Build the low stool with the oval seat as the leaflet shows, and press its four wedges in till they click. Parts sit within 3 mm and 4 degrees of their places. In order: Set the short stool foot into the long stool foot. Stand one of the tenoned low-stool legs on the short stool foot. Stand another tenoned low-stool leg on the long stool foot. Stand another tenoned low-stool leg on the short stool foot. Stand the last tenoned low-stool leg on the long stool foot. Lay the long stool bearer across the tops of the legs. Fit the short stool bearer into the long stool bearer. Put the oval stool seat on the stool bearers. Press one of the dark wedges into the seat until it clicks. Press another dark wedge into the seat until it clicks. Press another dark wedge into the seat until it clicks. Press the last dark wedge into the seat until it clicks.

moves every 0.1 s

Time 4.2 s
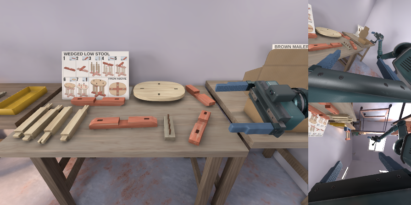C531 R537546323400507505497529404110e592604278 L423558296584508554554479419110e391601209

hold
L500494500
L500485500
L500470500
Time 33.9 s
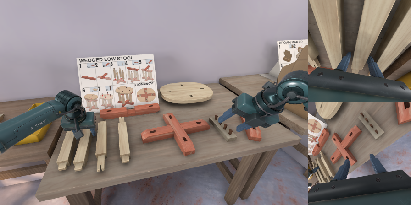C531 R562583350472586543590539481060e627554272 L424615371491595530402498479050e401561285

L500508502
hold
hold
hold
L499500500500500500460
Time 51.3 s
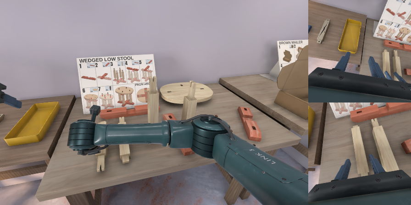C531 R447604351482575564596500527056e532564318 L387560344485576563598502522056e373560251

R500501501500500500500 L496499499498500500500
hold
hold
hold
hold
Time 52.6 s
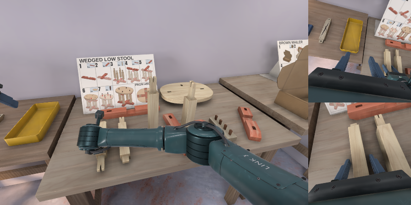C531 R445616361482575564596500528056e529567316 L386560343485578561598502522056e373560252

hold
hold
R500500500500500500460
R500500500500500500460
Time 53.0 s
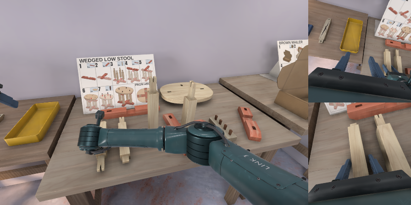C531 R445616361482575564596500528048e529567316 L386560343485577561598502522056e373560252

R500500500500500500460
R500500500500500500460
R500500500500500500464
hold
R500498500
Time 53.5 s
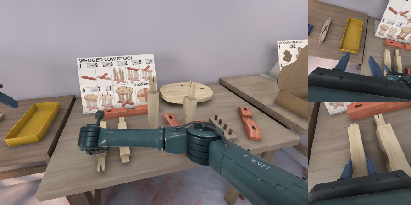C531 R445616361482575564596500528035e529567316 L386560343485577561598502522056e373560252

R500488500
R500475500
R503457501
R507443501501499501500e510478509
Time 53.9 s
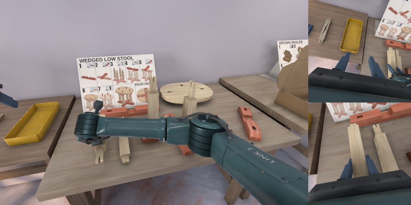C531 R446602361481575564596500528035e531562318 L386560343485578561598502522056e373560251

R510436501503499501500
R513435501503499501500
R515434502503498501500
R517435502504498501500
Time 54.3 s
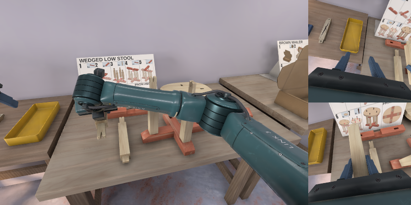C531 R452575362478572566595500531035e537550321 L386560343485577561598502522056e373560252

R523440502504498501500e520476505
R530443503504498501500
R541449504504498501500
R548456504503499501500 L500500500
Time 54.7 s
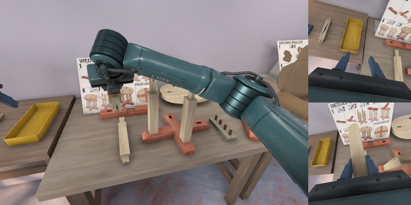C531 R466552363475567570594500534035e549540323 L386560343485577561598502522056e373560251

R553465504503499501500
R558471505503498501500
R561477505503498501500
R563481505503499501500e555504487
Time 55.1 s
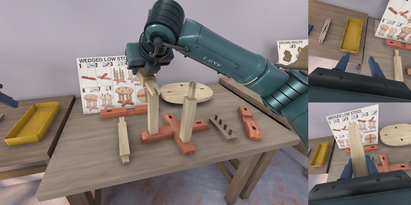C531 R491540365472564572593500536035e571537321 L386560344485577561598502522056e373560251

R563486505503499501500
R564489505502499501500
R565491505502499501500
R564491505502499501500
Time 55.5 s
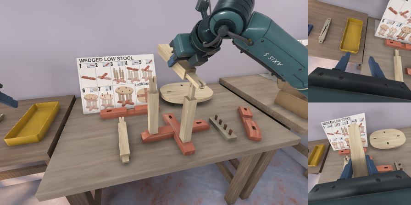C531 R519535367470561573593501538035e595540312 L386560344485577561598502522056e373560251

R562492505503499500500
R559492504503499500500
R546494503
R532495502501500501500
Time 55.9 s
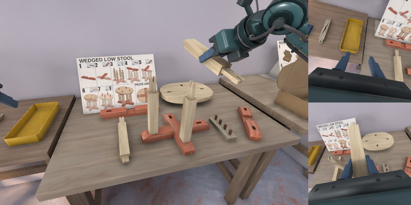C531 R541532369468559574592500539035e611542298 L385560344485577561598502522056e373560252

R515498501
hold
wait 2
R500499500
B501498500
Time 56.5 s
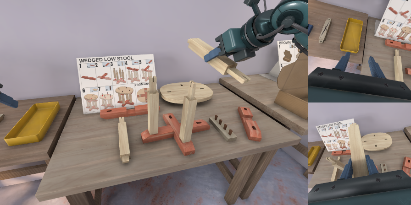C531 R543532369468558575592500539035e614542296 L385560343485578561598502522056e373560252

B501494500
B502490501
B503486501
B505482501
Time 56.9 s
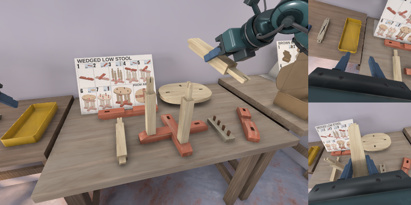C531 R543531369468558575592500539035e614542296 L386560344485577561598502522056e373560252

B506479501
B506475501
B507472501
B508469501
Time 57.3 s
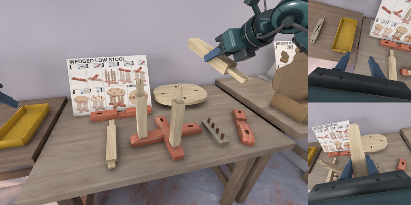C531 R543531369468558575592500539035e614542296 L386560344485577561598502522056e373560252

B508467501
B508465502
B509463502
B510462502
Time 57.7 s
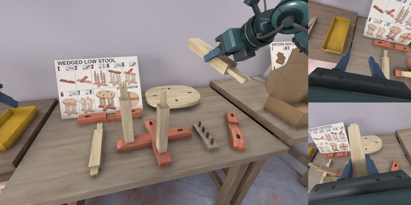C531 R543531369468558575592500539035e614542296 L386560344485577561598502522056e373560252

B510462502
B510461502
B509462501
B509463501
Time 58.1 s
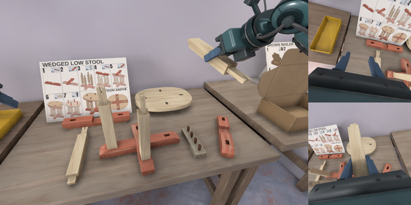C531 R543532369468558575592500539035e613542296 L385560343485578561598502522056e373560251

B509463502
B509464502
B509466502
B508468501
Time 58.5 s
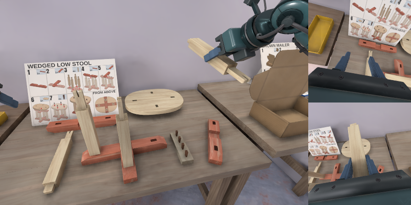C531 R543531369468558575592500539035e614542296 L386560344485577561598502522056e373560252

B507471501
B506475501
B506478501
B505481501
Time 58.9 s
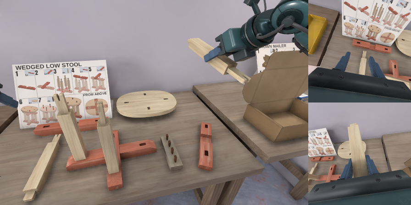C531 R543532369468558575592500539035e614542296 L385560343485578561598502522056e373560251

B504484501
B503488501
B502493500
B501497500
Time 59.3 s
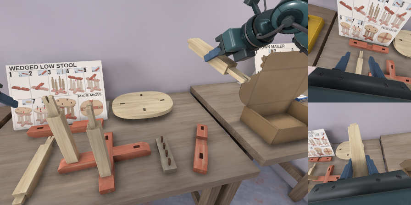C531 R543532369468558575592500539035e614542296 L385560343485578561598502522056e373560251

hold
hold
R490504499494504503500 L502510499499500500500
R477510498487508506500 L504521499498500500500
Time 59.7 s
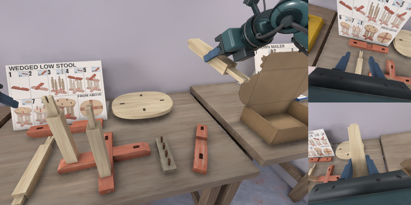C531 R542532369469560573593503537035e612542297 L386561343485578561598502522056e373560251

R461517497479513510500 L506537498496500499500
R450522496473518514500 L508548497495500498500
R444524495470520515500 L510554497494500498500
R442524494469521515500 L510556497494499499500
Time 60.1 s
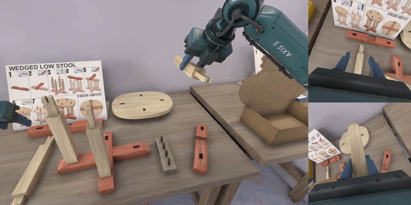C531 R522541367472580554596529507035e594540312 L389581342486582555598502522056e373566248

R441523493469521516500 L510554497494499499500
R440523492469521516500 L510551496494500499500
R441522493469521516500 L507538497496500499500
R439521493468521517500 L505526498497500499500
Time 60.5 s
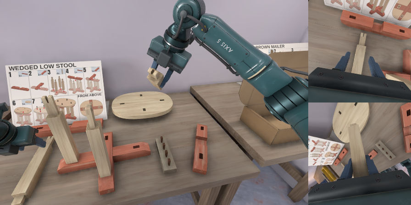C531 R497551364465591523582541460035e572541321 L393602341487586549598503522056e375573246

R440519494469521516500 L502512499
R440519495469521516500
R439520495469521516500
R439520496470521516500
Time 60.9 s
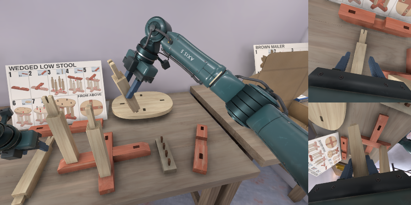C531 R470560361447585494555528421035e553547324 L394605341487587547598502522056e375574246

R441523497471521516500
R448524498474519514500 L500500500
R466524500482513510500
R485520501492506505500
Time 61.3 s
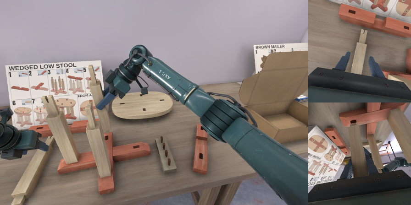C531 R449570360430569480529502404035e540556321 L394605341487587547598502522056e375574246

R496512501
hold
hold
hold
hold
